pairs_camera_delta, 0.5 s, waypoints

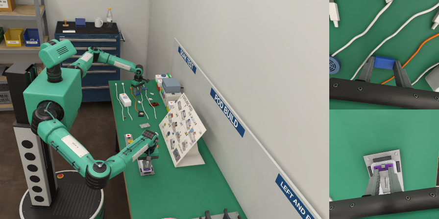R -101 324 1579, -10 84 54, -97 4 -25, 19. L -226 -140 2313, -11 84 54, -65 35 -67, 41. Base. Camera 1167, 10 -84 -54

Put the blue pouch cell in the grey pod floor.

R: position x=+1 y=+2 z=+1 rotation rx=+0.0 ry=+0.1 rz=+0.0 grip=+18 | L: position x=+0 y=+0 z=+0 grip=-4 | base forward=+0 left=+0 turn_left=+0.0
